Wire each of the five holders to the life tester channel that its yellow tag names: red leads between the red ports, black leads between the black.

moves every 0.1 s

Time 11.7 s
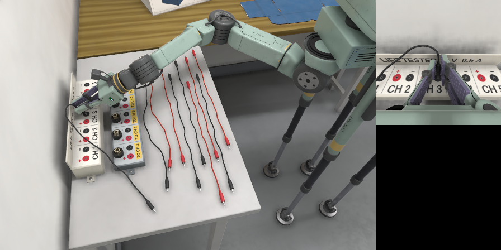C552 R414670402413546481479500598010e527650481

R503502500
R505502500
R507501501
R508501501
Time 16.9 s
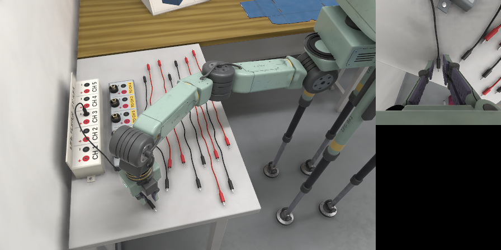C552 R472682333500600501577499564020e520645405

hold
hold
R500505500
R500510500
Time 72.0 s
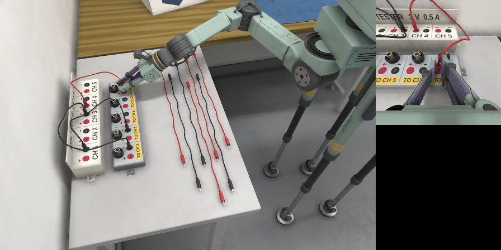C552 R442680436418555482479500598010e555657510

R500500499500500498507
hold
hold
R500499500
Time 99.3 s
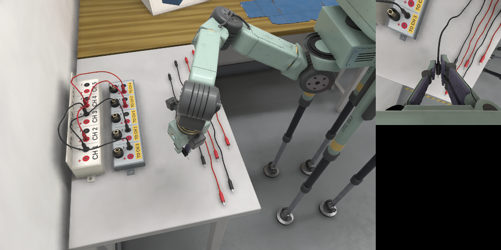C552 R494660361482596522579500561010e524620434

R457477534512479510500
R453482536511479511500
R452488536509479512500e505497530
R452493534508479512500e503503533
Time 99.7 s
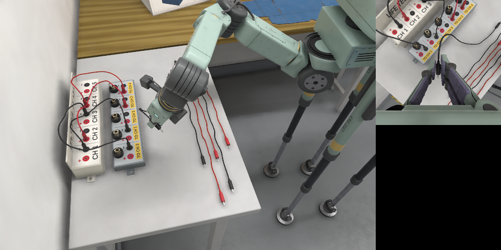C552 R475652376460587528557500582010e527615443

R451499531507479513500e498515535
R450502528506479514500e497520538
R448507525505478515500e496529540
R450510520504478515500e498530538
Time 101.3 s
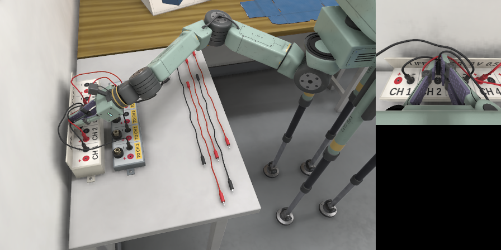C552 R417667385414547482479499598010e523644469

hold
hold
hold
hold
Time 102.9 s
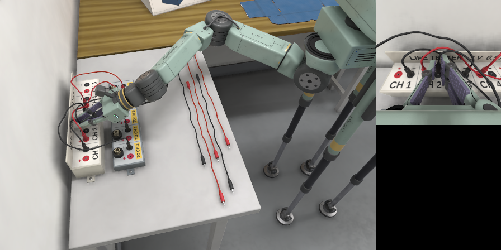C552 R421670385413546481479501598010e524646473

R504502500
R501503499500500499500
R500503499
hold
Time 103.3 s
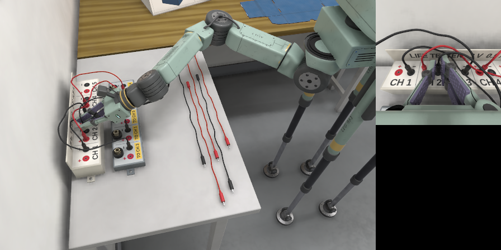C552 R422671386413546481479500598010e524646473

hold
R500505499
R500509499
R500512499
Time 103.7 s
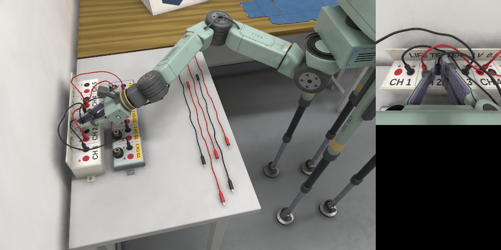C552 R422671386413546481479500598010e524647473

R500513499
R500511499
hold
hold
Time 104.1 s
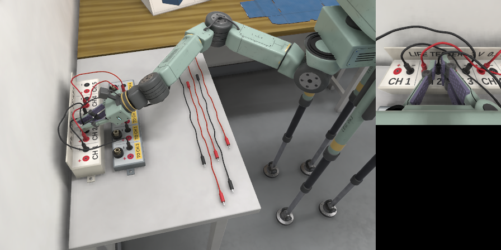C552 R422672386413545481479500598010e524648473

R499506499
R499502499500500497510
R499501499500500498507
hold
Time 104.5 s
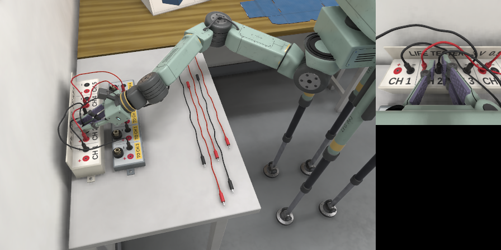C552 R422673385414547481479500598017e524647473

hold
R501499500
R502497501
R505493502
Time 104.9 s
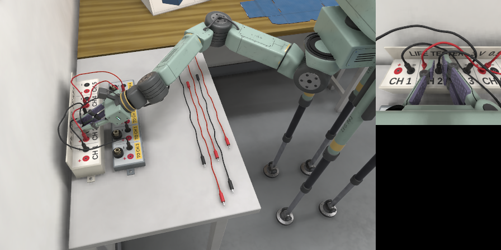C552 R422672385414547481479501598017e524647473

R510489506501498498500
R514485510501496495503
R518481518502493491500
R523481525504491487500
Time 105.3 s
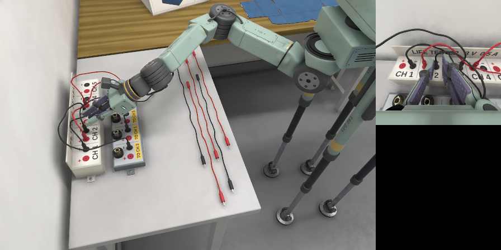C552 R428666390418553477473501596020e528642479

R527483533506488484500
R530486538507486482500
R532489543507486481500
R535492545508486482500
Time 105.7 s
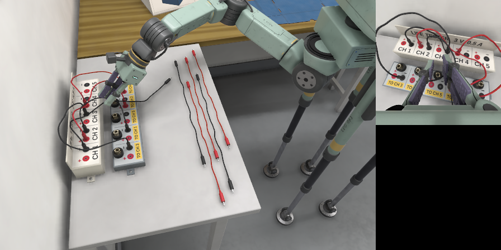C552 R440660405438573470456500590020e537635489

R536497545509487484500
R535501545509488485500
R536505547510487484500
R536509547511487484500
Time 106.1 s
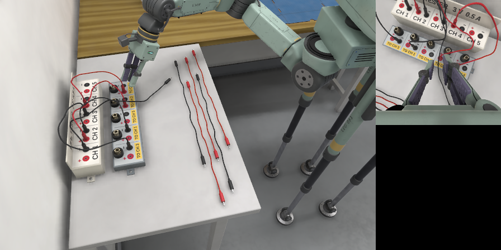C552 R455659424461588471441500580020e545634497

R535515545513487485500
R534520543514487485500
R531527540514486485500
R528533536514486486500
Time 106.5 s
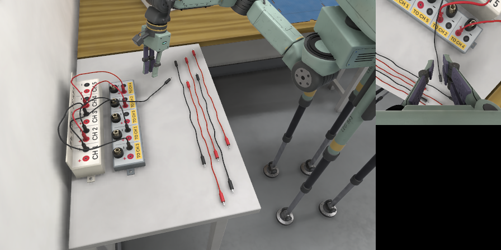C552 R469667442485597483426500567020e550634501

R522535528513488489500
R516532520511491492500
R510525513508494494500
R505516507505497496500
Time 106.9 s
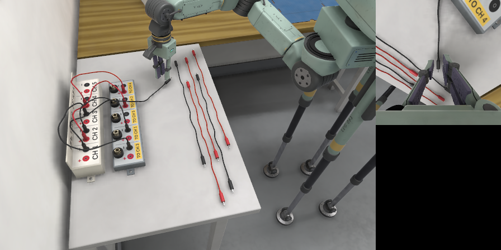C552 R477680452499600497417500556020e551636503

R502508503
hold
hold
hold
R500505499
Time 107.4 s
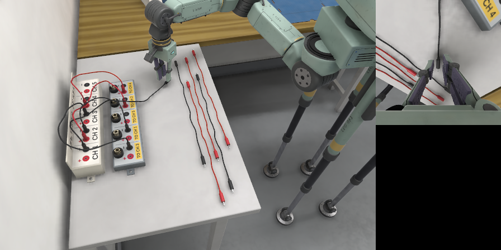C552 R477682453500600500417500556020e551636503

R500510499500501500500
R500514500
R500514500500501500500
R500512500
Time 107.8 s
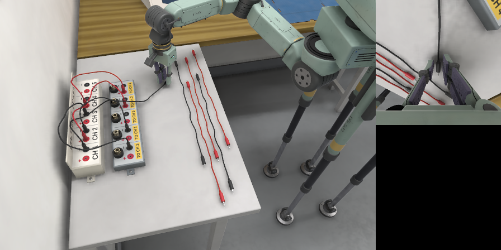C552 R477687452500600500418500557020e551638504

R499508500
hold
hold
R500500500500501500489
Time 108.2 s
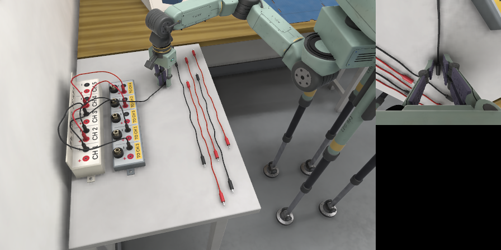C552 R477689452500600500418500557020e551639504

hold
hold
hold
R500500500500500500497
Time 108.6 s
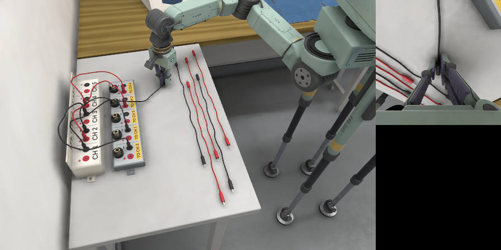C552 R477689452500600500418500558010e551639504

hold
hold
R500497500
R500493500499500501500
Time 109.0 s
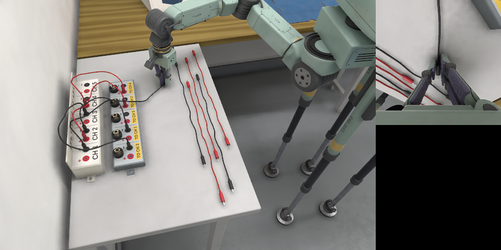C552 R477689452500600500418500558010e551639504

R498485498497503503500
R496478496494506505500
R492471493490510508500
R489468489487513511500
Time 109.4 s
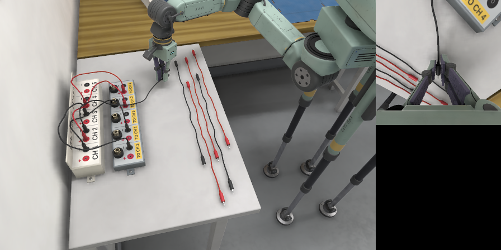C552 R475680451492599491423500564010e553637505

R485471485486514513500
R483477482487515514500
R482485480487515515500
R480490479488515517500
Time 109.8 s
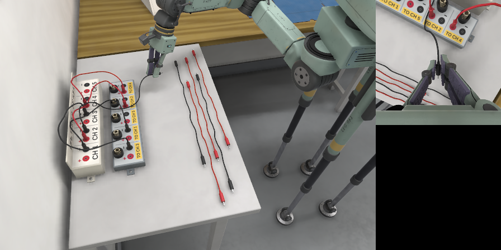C552 R468670443469592477439500579010e558639508

R479496479489515517500
R478501479490515517500
R478506480491515518500
R477509480492515519500e497515502
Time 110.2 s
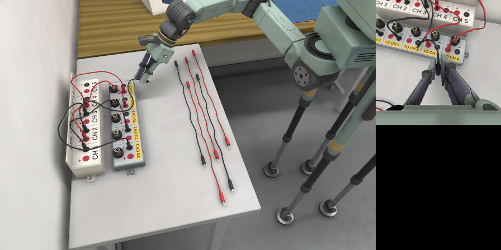C552 R459670434442577474458500591010e559642510

R477510483493514518500e492517499
R476511484494512517500e488516496
R475510487496510513500e484515493
R475509489498506509500e481512489
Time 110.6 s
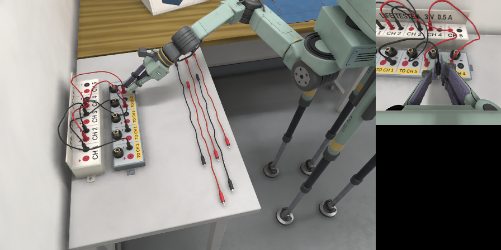C552 R449674428422559480475500597010e554648509

R476507493499503505500
R478504495
R484501497
R491501498
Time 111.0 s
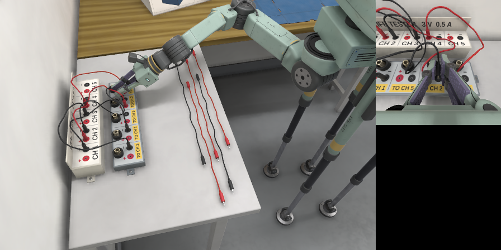C552 R440676425419556481478500598010e548651505

R496500499
hold
hold
hold
R502503501500501500500
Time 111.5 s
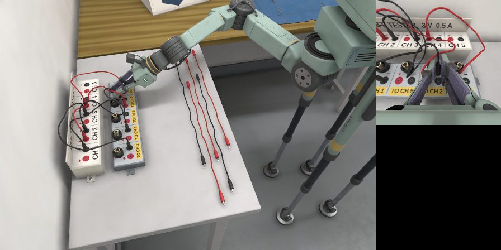C552 R439676425419556481478500598010e548651504

R503505502
R503506502
R502506501
R501505500
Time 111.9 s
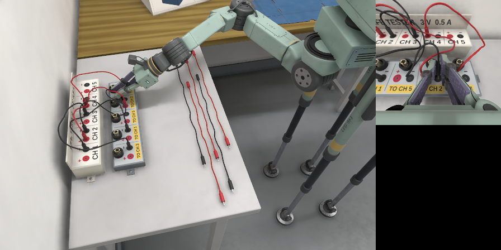C552 R440678425419556482479500598010e548652505

R501504500
R503503500
R506502501
R509501501
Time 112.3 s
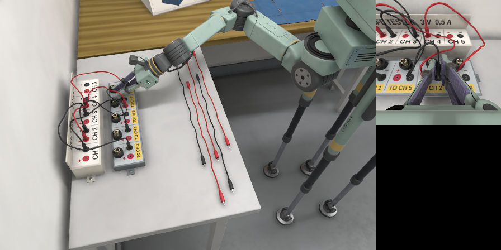C552 R441678426418555482479500598010e549653505

R509500501
R508500501
R507500501500500499495
R504502500
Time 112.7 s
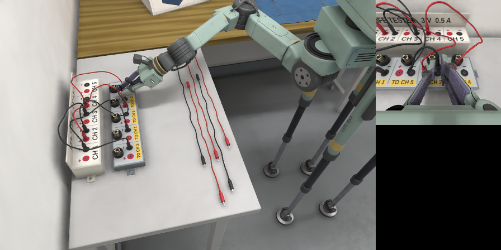C552 R444677426419555482479500598010e551652507

R501503500
hold
hold
R500503499
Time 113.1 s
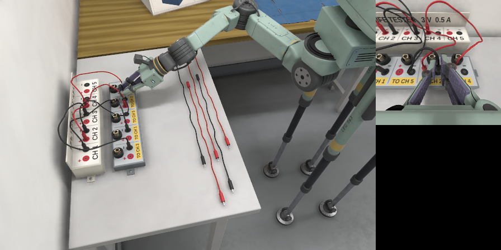C552 R444677426419555482479500598010e551653507

hold
hold
hold
R500504500
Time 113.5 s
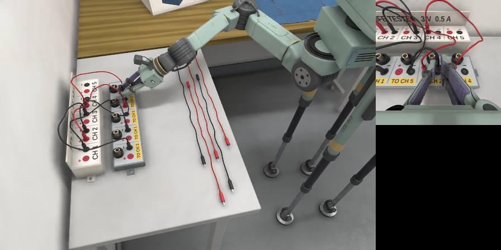C552 R444678426419555482479500598010e551653507

R500508499
R500511499500500499500
R500513499
R499513499
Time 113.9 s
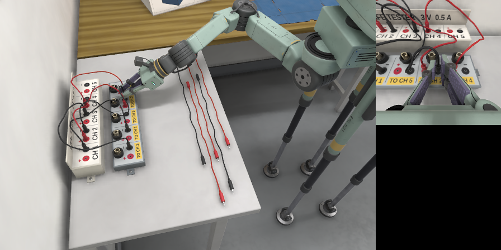C552 R444680426418555483479500598010e551654507

hold
R500509500
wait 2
R500505499
R500502499500500498510
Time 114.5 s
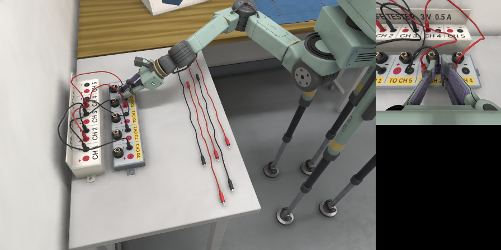C552 R444680426418555483479500598010e551655507

R500501499500500498507e500495500
R500499500e500493499
Re500498500
R500499501
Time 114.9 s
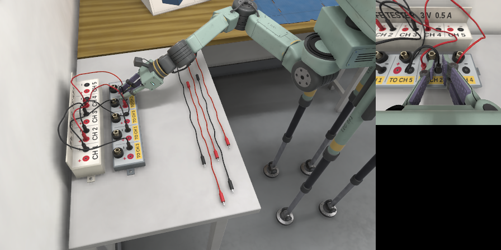C552 R444680426419556483479500598017e551653507

R502496500
R505494500500500500503
R509489499500503499500
R514485497501506497500
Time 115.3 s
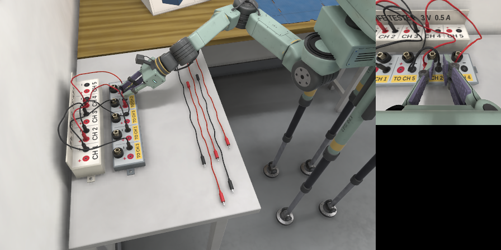C552 R447677426419557485482500598020e551652507

R518482491501510493500
R520483486501514490500e484465479
R522486480501518489500e477464470
R524488476500521487500e473467463
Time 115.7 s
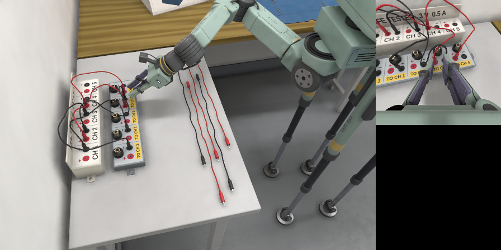C552 R456670419427568502503500600020e545639499

R527490473499521487500
R530492471498521487500
R532493469497521487500
R534495467496522487500
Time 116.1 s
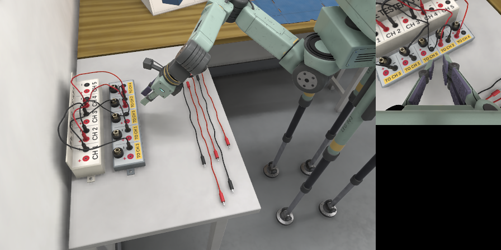C552 R469667407444581519533501594020e535629482

R536498466495522487500
R538500465494522487500
R537502465493522488500
R537503465492522488500
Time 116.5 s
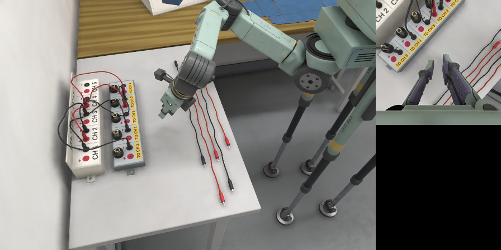C552 R485667393467591526562500579020e527625465

R534506468491521489500
R533509470490521490500
R531511472490521492500
R530514473489521492500e496503491
